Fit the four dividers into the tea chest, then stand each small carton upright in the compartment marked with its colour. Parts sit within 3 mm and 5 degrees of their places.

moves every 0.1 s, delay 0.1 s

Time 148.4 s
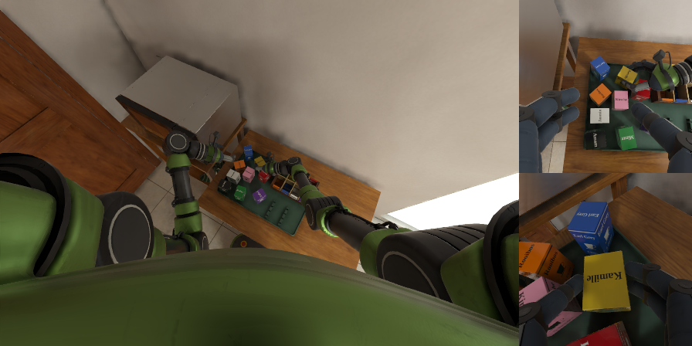C565 R505732373453566558584514552044t500469646i512529647m488531647e554644282 L466671354532581550585499447058t500538646i512463646m488463646e449652255 E505566

R500491499t500506498i500495499m500494499
R500476499t500506499
R500458499m500494499
R500444499
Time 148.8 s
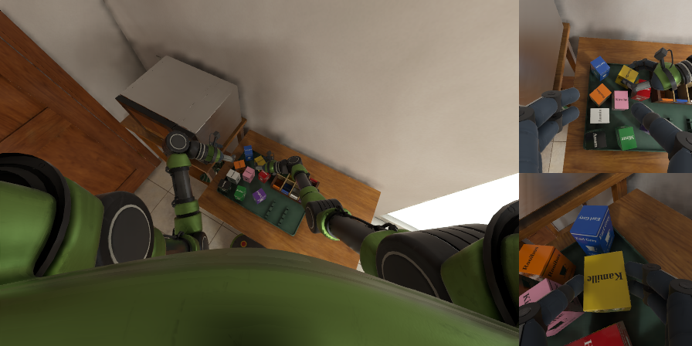C565 R505729373453567558584514552043t500470645i512529646m488531647e554645280 L466671354532581549585499447058t500538646i512463646m488463646e449652254 E505566

R505438496501503500500
R513438492501509500500
R526448486501517500500
R539463480500527500500
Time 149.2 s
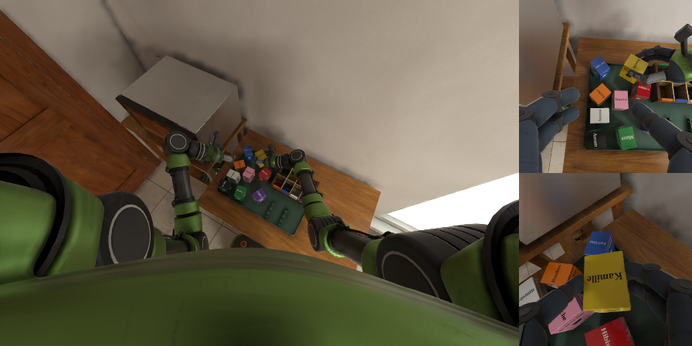C565 R507711372456567560587514548043t500470645i512529646m488531647e556649267 L466671354532581549585499447058t500538646i512463646m488463646e449652255 E505566

R549479475500534500500
R554490472501538500500
R556496472501539500500
R556498472501540500500
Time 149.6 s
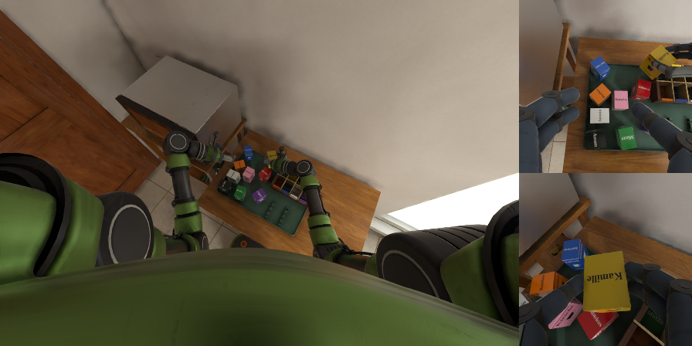C565 R522704365480567571598513515043t500470645i512529646m488531647e558652247 L466671354532581550585499447058t500538646i512463646m488463646e448652255 E505566

R556500473501540499500
R556502473501540499500
R551509475501537499500
R543520479501531499500
